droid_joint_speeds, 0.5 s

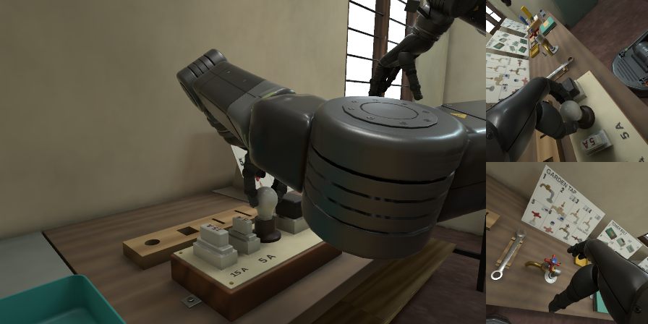R joints 135 11 -84 98 -90 96 -93, 435 50 299, 0 0 -100, 100 0 0, 96, tips 15 -12 123, 21 106 124, 4 106 125, -13 107 122, -28 104 102. L joints 58 82 -32 91 120 -94 -67, 408 437 121, 0 -1 -100, -20 98 -1, 36, tips 15 -20 124, 24 -71 126, 6 -71 126, -10 -42 56, -22 -41 51. Torso joints 184. Camera -34 746 276, 85 -50 -17, -51 -86 -1

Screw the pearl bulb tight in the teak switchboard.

[0.00, 0.00, 0.00, 0.00, 0.00, 0.00, 0.00, 0.00, 0.000, 0.000, 0.000, 0.000, 0.000, 0.000, 0.000, 0.000, 0.000, 0.000, 0.000, 0.000, 0.000, 0.000, 0.000, -0.25, 0.54, -0.12, 0.44, 0.06, 0.96, 0.82, 0.52, 0.000, 0.026, 0.003, 0.001, -0.021, 0.001, 0.000, -0.020, 0.003, -0.001, 0.000, 0.002, 0.000, 0.000, 0.000, 0.001]
